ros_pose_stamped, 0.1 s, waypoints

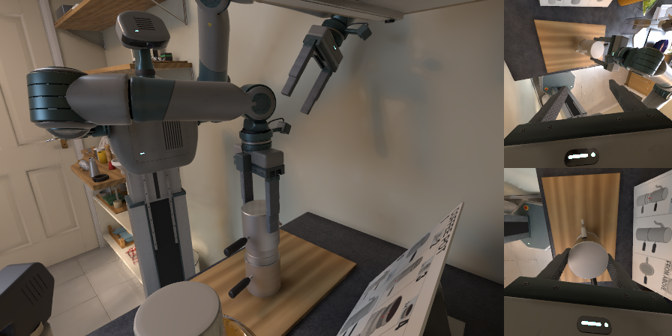R 608 84 198, 0 0 -100, 100 1 0, 85. L 529 261 441, -9 -54 -84, 33 -81 49, 103. Camera 1102 -225 509, -82 49 -31, 52 85 -5
right_pose: {position: {x: 0.6082, y: 0.0836, z: 0.1976}, orientation: {x: 0.703, y: 0.711, z: 0.001, w: 0.002}}
right_gripper: {position: 0.0846}
left_pose: {position: {x: 0.5290, y: 0.2607, z: 0.4409}, orientation: {x: 0.946, y: 0.148, z: -0.089, w: 0.273}}
left_gripper: {position: 0.1035}

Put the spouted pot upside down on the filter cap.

right_pose: {position: {x: 0.6083, y: 0.0836, z: 0.1957}, orientation: {x: 0.700, y: 0.714, z: -0.001, w: -0.001}}
right_gripper: {position: 0.0700}
left_pose: {position: {x: 0.5287, y: 0.2610, z: 0.4409}, orientation: {x: 0.946, y: 0.147, z: -0.087, w: 0.276}}
